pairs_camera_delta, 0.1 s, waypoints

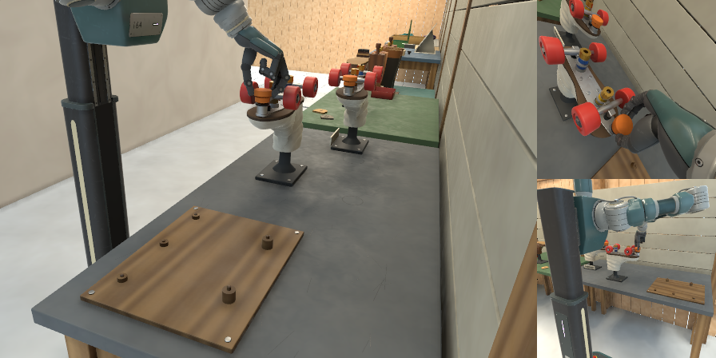R -13 -200 904, -5 91 40, 98 -3 17, 35, tips 14 21 125, 24 71 126, 6 71 125, -10 41 57, -22 42 52. Base. Camera 1199, 5 -92 -40

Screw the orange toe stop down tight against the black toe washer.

position x=+0 y=+0 z=+0 rotation rx=-1.1 ry=+22.4 rz=+9.8 grip=-15 thumb thumb_x=+4 thumb_y=+16 thumb_z=-3 index index_x=-2 index_y=-9 index_z=-2 middle middle_x=+0 middle_y=-7 middle_z=-2 ring ring_x=+0 ring_y=+0 ring_z=+0 little little_x=+0 little_y=+0 little_z=+0 | base forward=+0 left=-1 turn_left=+0.0
